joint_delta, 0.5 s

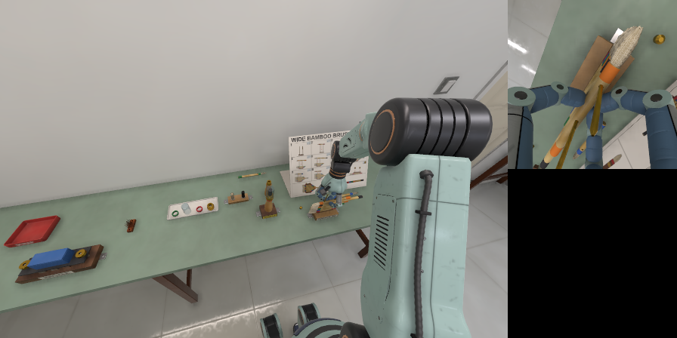R joints 26 30 99 0 51 -25, 399 -219 80, -17 1 -99, 99 -1 -17, 8, tips 0 -17 132, 7 7 130, -7 7 129. Torso joints 246. Base. Camera 54 192 698, 70 -16 -70, -22 -98 0

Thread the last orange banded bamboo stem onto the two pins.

R500501501500498500507t500495500i504503500m496503500 B500500500
